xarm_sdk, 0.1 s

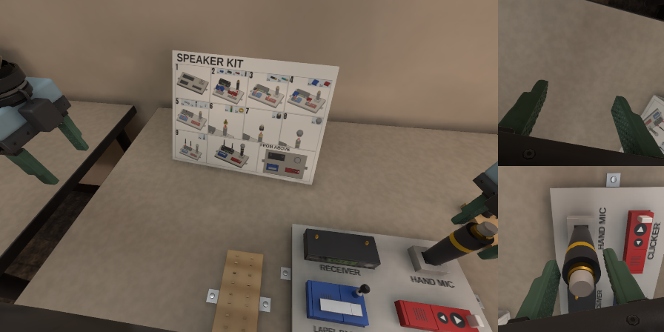R 396 -331 153, 0 0 -100, -98 -22 0, 47. L 415 359 212, 0 0 -100, 100 0 0, 69. Base. Camera 207 10 481, 66 9 -75, 13 -99 0
right.set_servo_cartesian([396.0, -330.8, 153.1, 179.9, 0.1, -77.6])
right.set_gripper_position(364)
left.set_servo_cartesian([414.6, 359.5, 212.1, 180.0, -0.1, 90.2])
left.set_gripper_position(535)
base.move(0.0, 0.0, 0.0)

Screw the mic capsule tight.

right.set_servo_cartesian([396.0, -330.8, 152.1, 179.9, 0.1, -50.1])
left.set_servo_cartesian([414.6, 359.7, 211.9, 180.0, -0.1, 90.2])
base.move(0.0, 0.1, 0.0)
